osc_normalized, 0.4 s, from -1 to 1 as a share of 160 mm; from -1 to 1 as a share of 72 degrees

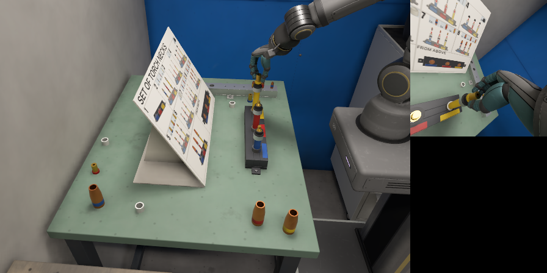R 418 -90 169, -2 1 -100, 60 -80 -2, 16, tips 12 25 105, 20 54 106, 5 55 105. Base. Camera 515 743 627, 6 -76 -64, -100 -8 0

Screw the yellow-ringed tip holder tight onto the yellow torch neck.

[0.000, -0.005, 0.007, 0.000, -0.005, 0.443, 0.45, 0.000, 0.000, 0.000, 0.000, 0.006, -0.003, 0.000, 0.000, 0.000, 0.000, 0.000, 0.000]
